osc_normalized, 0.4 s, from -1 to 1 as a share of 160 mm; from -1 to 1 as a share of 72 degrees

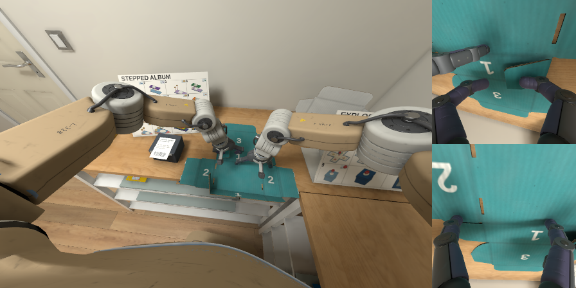R 467 -78 15, 26 2 -96, -9 100 0, 126, tips 0 -75 146, 0 75 146. L 499 33 30, 34 -26 -90, 0 96 -28, 43, tips 0 30 130, 0 -29 130. Base. Head 12 50. Camera 94 17 575, 63 13 -77, 21 -98 0

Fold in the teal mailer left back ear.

[0.000, 0.000, 0.000, 0.000, 0.000, 0.000, -0.89, 0.000, 0.000, 0.000, 0.000, -0.006, 0.005, -0.009, 0.186, 0.094, 0.109, 0.012, 0.038, 0.45, 0.000, 0.002, 0.006, 0.000, -0.022, 0.020, 0.000, 0.000, 0.000, 0.000, 0.000]
